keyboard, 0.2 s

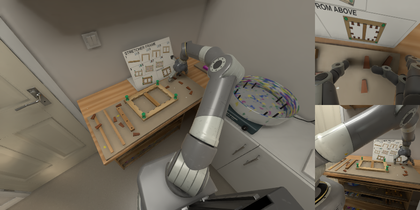R 152 648 838, -15 96 25, 75 -5 66, 61, tips 0 -65 176, 30 108 169, 0 20 159, -30 108 169. Camera 691, 0 78 63, 100 0 0

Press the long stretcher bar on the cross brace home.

> f1 z2 middle 0 -1 0
